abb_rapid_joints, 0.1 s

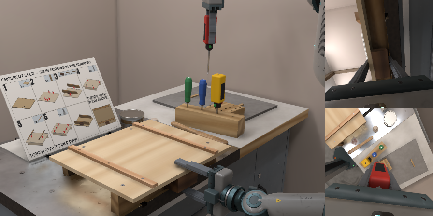R joints 82 88 -73 109 -87 99 4, 437 -581 348, -1 0 -100, 29 -96 0, 42. L joints -23 -7 -12 98 -70 24 146, 464 -29 43, 85 -53 0, 0 0 -100, 70. Torso joints 909. Base. Camera 310 1064 624, 18 -93 -32, -98 -19 1
T_ROB_R: MoveAbsJ [81.5,88.2,-72.7,109.5,-87.5,99.0,4.3], vmax, fine, tool0;
T_ROB_R: g_MoveTo 41.7;
T_ROB_L: MoveAbsJ [-23.4,-7.2,-12.4,98.2,-69.6,24.1,145.6], vmax, fine, tool0;
T_ROB_L: g_MoveTo 69.6;
Set_torso [909.4];
Set_base [0.0,0.0,0.0];

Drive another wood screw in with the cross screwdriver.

T_ROB_R: MoveAbsJ [83.5,79.3,-69.9,109.9,-86.3,104.0,14.4], vmax, fine, tool0;
T_ROB_R: g_MoveTo 31.6;
T_ROB_L: MoveAbsJ [-23.4,-7.1,-12.4,98.2,-69.6,24.1,145.7], vmax, fine, tool0;
Set_base [-0.1,0.0,0.0];
